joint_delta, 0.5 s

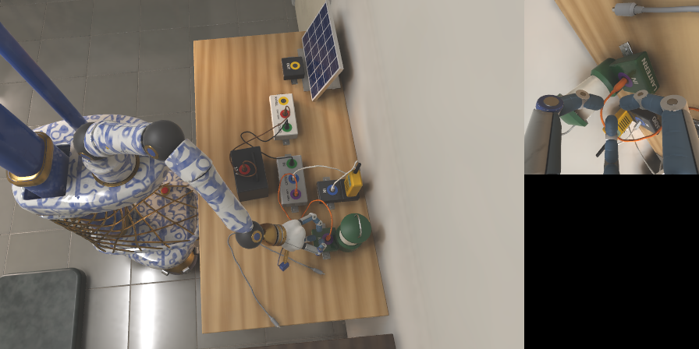R joints 23 50 -21 85 101 42 128, 692 -314 891, 81 4 -58, -31 87 -38, 25, tips 0 -20 133, 18 11 133, -18 10 132. Torso joints 476. Base. Camera 519 -564 2034, 2 38 -93, 100 -10 -2

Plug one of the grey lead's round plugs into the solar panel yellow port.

R414446403529308405388501t500499500i500500500m500500500 B500500500
